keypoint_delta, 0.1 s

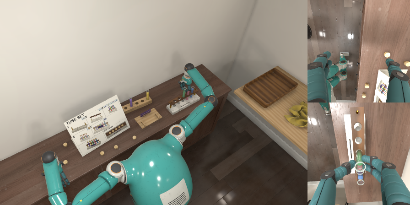R 276 1397 1285, -1 100 2, -56 -2 83, 14, tips 0 -15 145, 12 15 146, -12 17 146. L -545 1406 570, 1 100 1, -57 0 82, 126, tips 0 75 145, 12 -74 147, -12 -74 147. Base. Camera 2382, 1 77 63, 100 -2 0

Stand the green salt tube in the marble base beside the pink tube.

R500521499491500512506500489t500512495i500491497m500490496 B500500500
